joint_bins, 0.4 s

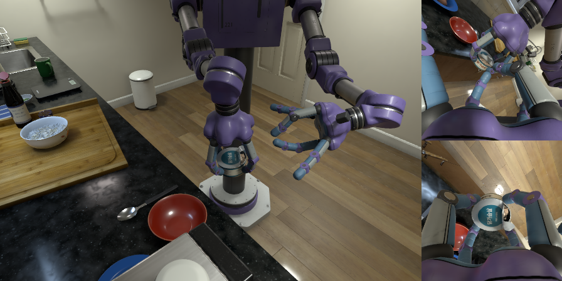R joints 63 -11 42 58 -144 24, 739 -98 121, -11 10 -99, 73 69 -2, 77, tips 0 -47 179, 46 -1 179, -1 50 179, -50 1 179. L joints 53 2 45 115 -118 141, 747 26 201, -3 -96 -29, 6 -29 96, 13, tips 0 16 179, 146 0 157, 0 -16 179, -143 0 160. Camera 1368 -166 644, -81 1 -58, 3 100 -2

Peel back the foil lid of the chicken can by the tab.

128 128 128 128 128 128 81 128 128 128 128 128 128 128 128 128 128 128 128 128 128 128 128 128 128 17 128 128 128 128 128 128 128 128 128 128 128 128
